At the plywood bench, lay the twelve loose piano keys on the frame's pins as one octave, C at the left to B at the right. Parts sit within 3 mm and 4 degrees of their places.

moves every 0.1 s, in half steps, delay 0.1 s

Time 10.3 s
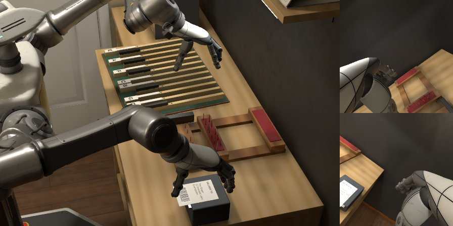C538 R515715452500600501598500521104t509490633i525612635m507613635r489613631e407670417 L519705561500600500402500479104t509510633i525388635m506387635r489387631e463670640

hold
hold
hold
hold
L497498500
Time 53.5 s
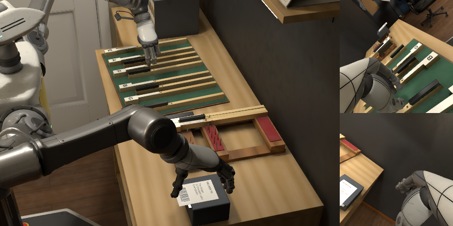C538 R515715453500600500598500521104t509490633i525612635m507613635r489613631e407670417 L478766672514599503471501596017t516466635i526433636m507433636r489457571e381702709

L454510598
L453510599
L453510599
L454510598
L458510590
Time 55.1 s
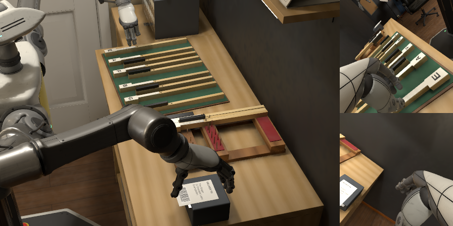C538 R515715453500600500598500521104t509490633i525612635m507613635r489613631e407670417 L460771713514599503471501596017t516466635i526433636m507433636r489457571e371697708

L499498498
hold
L499500498
L499512498
L499524498501500502500e510504502
L498528501
L498526501
L497524500
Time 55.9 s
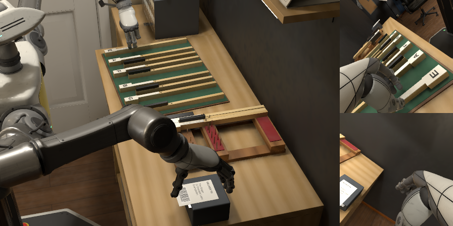C538 R515715453500600500598500521104t509490633i525612635m507613635r489613631e407670417 L460776713513599504471500596017t516466635i526433636m507433636r489457571e373699708

L499518498
hold
hold
Lt501497500i500503500m500502500
Lt501494500i500506500m500505500
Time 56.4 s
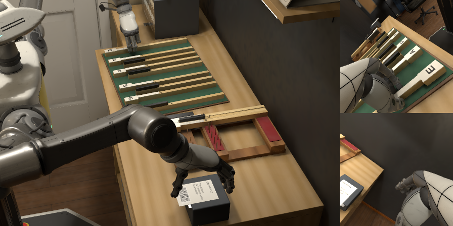C538 R515715453500600500598500521104t509490633i525612635m507613635r489613631e407670417 L460779713513599504471500596017t516466635i526433636m507433636r489457571e373700708

Lt501494500i500506500m500505500
Lt501494500i500507500m500506500
Lt500496499i499503499m500502499
L497500500t501489496i499506497m500504497r500500499
Lt502483493i498508496m500507496r500500497
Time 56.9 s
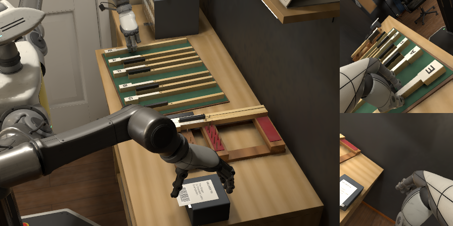C538 R515715453500600500598500521104t509490633i525612635m507613635r489613631e407670417 L460779713513599504471500596009t516462635i526438636m507437636r489457571e373699708

Lt502481493i498509496m500508496
L499496498t502482494i498510497r500500497
L499484498t502483494r500500497
L499470498t502483494r500500497
L499464498t502483494r500500497
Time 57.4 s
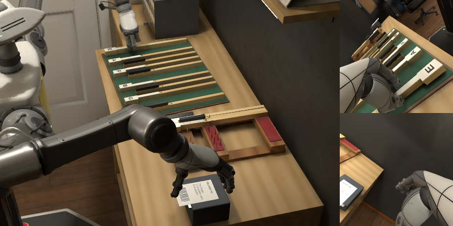C538 R515715453500600500598500521104t509490633i525612635m507613635r489613631e407670417 L460777713513599504471500596007t517461634i526438636m507437635r489457566e373698708

L499464498t502483494r500499497
L497476500t502483494r500499497
Lt502483494r500499497
Lt502483494r500499498
Lt502483494
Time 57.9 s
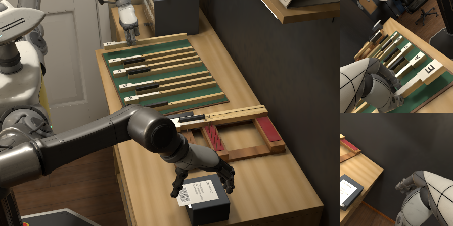C538 R515715453500600500598500521104t509490633i525612635m507613635r489613631e407670417 L460772713513599504471500596007t517461634i526438636m507437635r489455561e372697708

L499496498t502483494r499498499
L499480498t502483494
L500462494t502483494
L508442478t502483494
L518434456500500497500t502483494
L529456429t502483494
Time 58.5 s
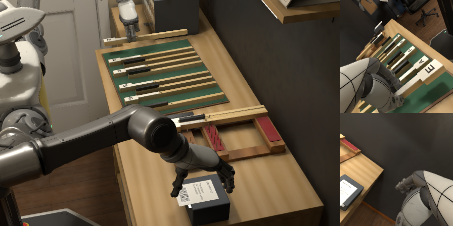C538 R515715453500600500598500521104t509490633i525612635m507613635r489613631e407670417 L461763710513599504471500596007t517461634i526438636m507437635r488453560e370694707

L539484407t502483494
L546496399499502498500t502483494
L546498399t502483494
L543498399499502496500t502483494
L543496396t502483494
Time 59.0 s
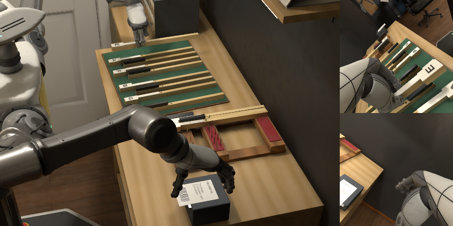C538 R515715453500600500598500521104t509490633i525612635m507613635r489613631e407670417 L473759684514599504472500596007t517461634i526438636m507437635r488453560e377698708

L543498396t502483494e552526506
L546498396497502497500t502483494e561526504
L546498396t502483494
L545498397499500496500t502483494
L545498397499500496500t502483494
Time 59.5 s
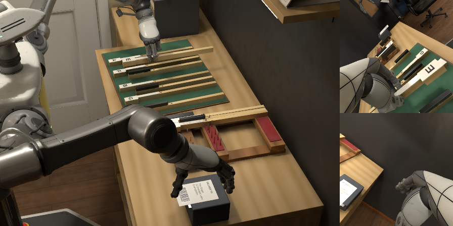C538 R515715453500600500598500521104t509490633i525612635m507613635r489613631e407670417 L485759656516599504473501596007t517461634i526438636m507437635r488453560e394706709

L545498397499502496500
L545500397499502496500
L545500397e592524475
L546498399499502496500
L545498397
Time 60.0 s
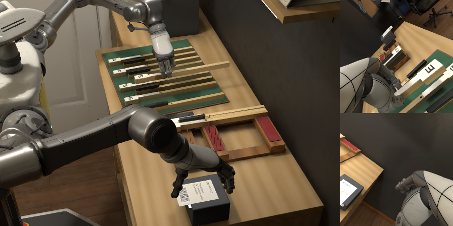C538 R515715453500600500598500521104t509490633i525612635m507613635r489613631e407670417 L498759628517598504474501596007t517461634i526438636m507437635r488453560e419713703

L545500397
L546498399499500496500
L546500399499502496500
L543500399499502496500e587514435
L543498399e581510432
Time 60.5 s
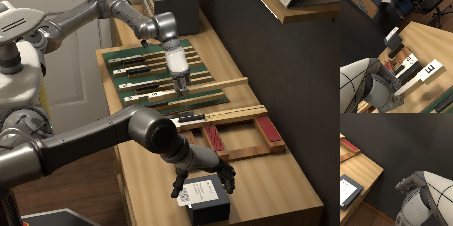C538 R515715452500600500598500521104t509490633i525612635m507613635r489613631e407670417 L511759600519598503475502597007t517461634i526438636m507437635r488453560e444718688

L544498400499500496500e574508430
L542504407
L537508419499502496500
L528510440
L518512462
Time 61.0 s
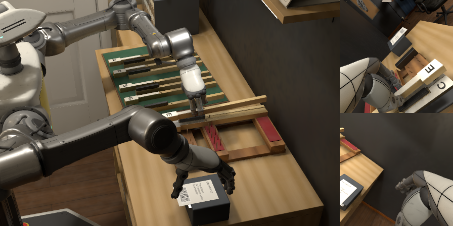C538 R515715452500600500598500521104t509490633i525612635m507613635r489613631e407670417 L522760575521598502476503597007t517461634i526438636m507437635r488453560e461721670

L507506484
L500502497
hold
hold
hold
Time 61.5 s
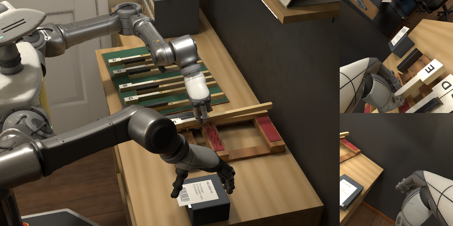C538 R515715452500600500598500521104t509490633i525612635m507613635r489613631e407670417 L524761571521598502476503597007t517461634i526438636m507437635r488453560e462722668

hold
hold
hold
L498498504
hold
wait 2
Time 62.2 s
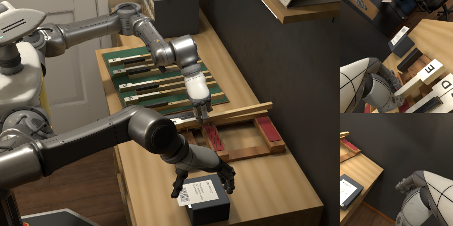C538 R515715452500600500598500521104t509490633i525612635m507613635r489613631e407670417 L524761572522598502476503597007t517461634i526438636m507437635r488453560e462722668

hold
L496500501499498498500
L496502501
L497504503499500498500
L497506503
L497508503
L498510501
